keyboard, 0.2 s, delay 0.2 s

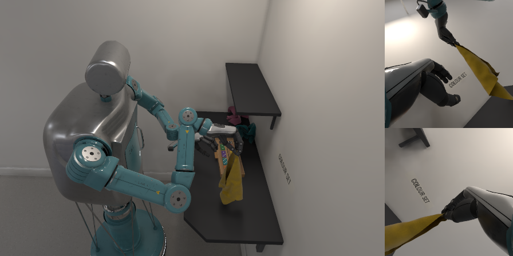R 178 607 641, 46 80 -39, 88 -47 8, 0, tips 14 47 124, 22 51 126, 3 50 127. L 106 760 799, 74 54 -41, -47 84 26, 45, tips 15 -16 124, 21 -76 125, 4 -77 125. Base. Camera 961, 2 61 79, 100 -3 0

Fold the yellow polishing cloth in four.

R> d1 f10 e1
